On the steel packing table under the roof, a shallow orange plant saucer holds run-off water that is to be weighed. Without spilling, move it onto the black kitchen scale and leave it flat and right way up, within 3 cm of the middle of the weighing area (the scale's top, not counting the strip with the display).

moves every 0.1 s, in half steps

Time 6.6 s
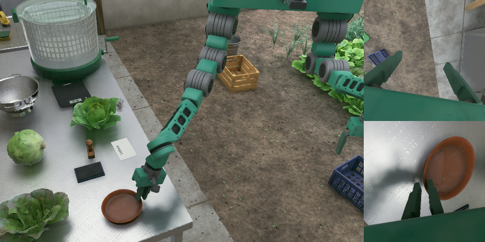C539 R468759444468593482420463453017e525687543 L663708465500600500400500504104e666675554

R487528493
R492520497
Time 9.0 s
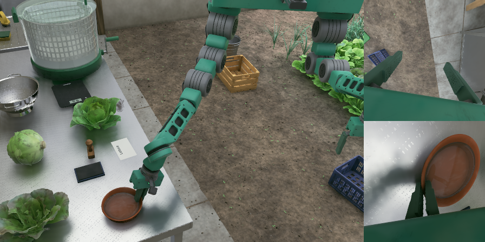C539 R466760444468593482420463453008e524686541 L663708465500600500400500504104e666675554

R499490494497500506500
hold
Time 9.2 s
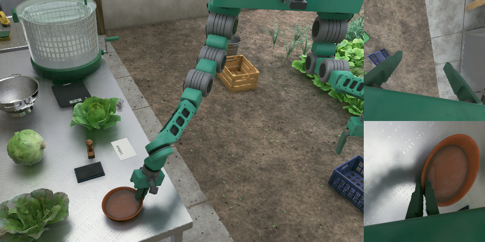C539 R467760444467593481420462453008e524686541 L663708465500600500400500504104e666675554

hold
hold
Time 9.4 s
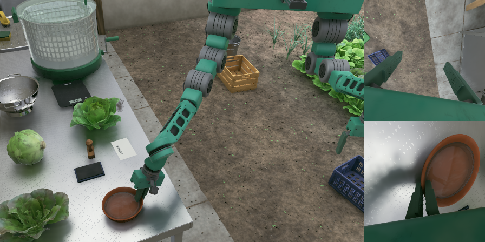C539 R467760444467592481420462454008e524687541 L663708465500600500400500504104e666675554

hold
R496492496
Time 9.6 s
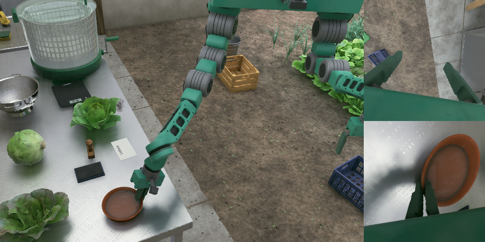C539 R467760444467592481420462454008e524687541 L663708465500600500400500504104e666675554

R493492495
hold
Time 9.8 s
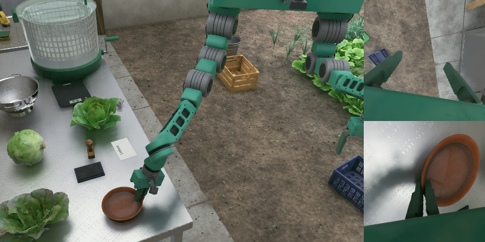C539 R466760444467592481420462453008e524686541 L663708465500600500400500504104e666675554

R495492494
hold
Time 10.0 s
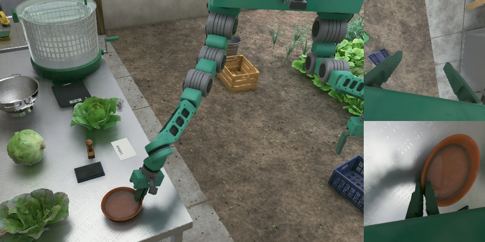C539 R466759443467593481420462454008e524686541 L663708465500600500400500504104e666675554

hold
R494490501
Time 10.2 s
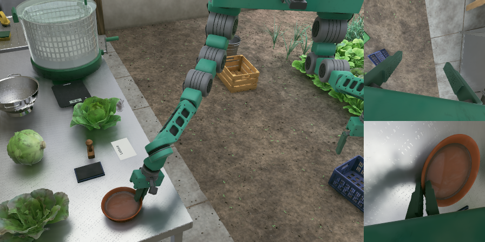C539 R466759443467593481420462454008e524686541 L663708465500600500400500504104e666675554

R491484509
R484476522
